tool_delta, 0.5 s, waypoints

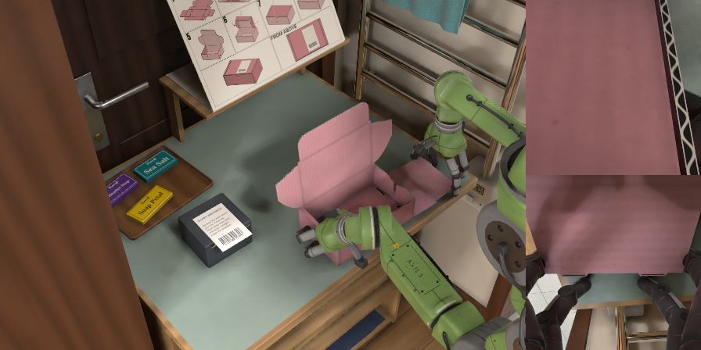R 384 1123 1121, 4 100 3, -57 0 82, 114, tips 18 -66 147, 18 64 147, -18 33 149, -18 -32 149. L 73 1120 938, -41 72 56, -78 5 -63, 6, tips 19 17 127, 18 -5 127, -18 -7 127, -18 15 130. Base. Camera 1140, -3 71 71, 100 4 0

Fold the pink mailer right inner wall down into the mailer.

R512498459500500500488t500512502i500482502m500513500r500487500 L504499502494499508494t500496498i500509494m500510494r500483490 B500500500
